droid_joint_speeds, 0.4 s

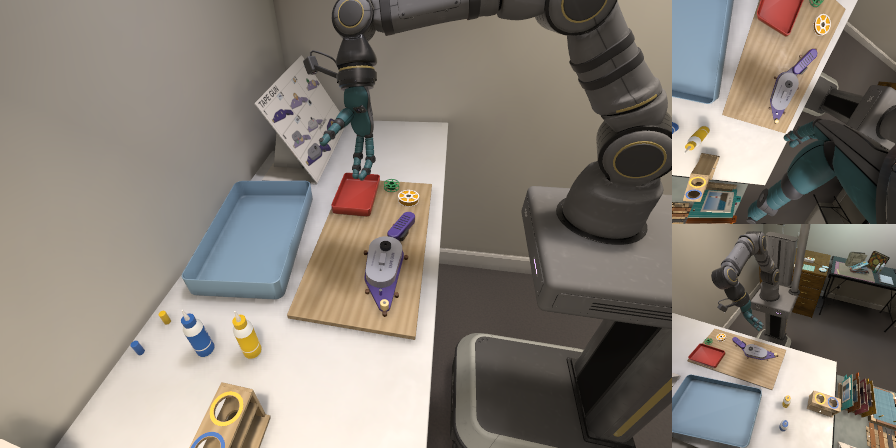R joints 11 28 18 71 20 85 121, 527 129 341, 23 85 -47, -45 -34 -83, 81, tips 13 -10 103, 18 89 104, 3 90 105. Torso joints 576. Base. Camera 372 649 662, 25 -72 -65, -96 -25 -9

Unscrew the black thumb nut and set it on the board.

[-0.71, 0.56, -1.10, -0.12, 0.22, 0.32, 0.86, 0.00, 0.000, 0.000, 0.000, 0.000, 0.000, 0.000, 0.000, 0.000, 0.000, -0.001, 0.000, 0.000, 0.000]
